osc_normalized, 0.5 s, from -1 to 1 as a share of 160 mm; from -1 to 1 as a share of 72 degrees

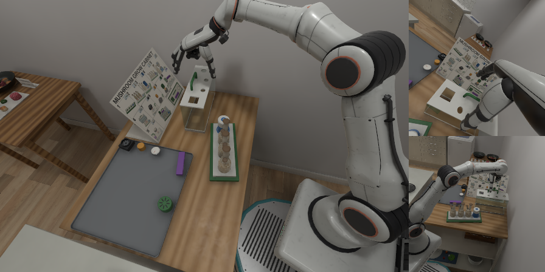R 765 -223 296, 5 4 -100, 93 35 6, 136, tips 21 -16 175, 34 148 177, 9 149 178, -14 57 94, -30 55 85. Base. Camera 341 312 791, 34 -46 -82, -83 -55 -4

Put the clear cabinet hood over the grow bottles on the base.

[0.112, -0.020, 0.004, -0.005, -0.007, 0.027, -1.00, 0.000, 0.000, 0.000, 0.000, 0.000, 0.000, 0.000, 0.000, 0.000, 0.000, 0.000, 0.000, 0.000, 0.000, 0.000, 0.000, 0.000, 0.000]
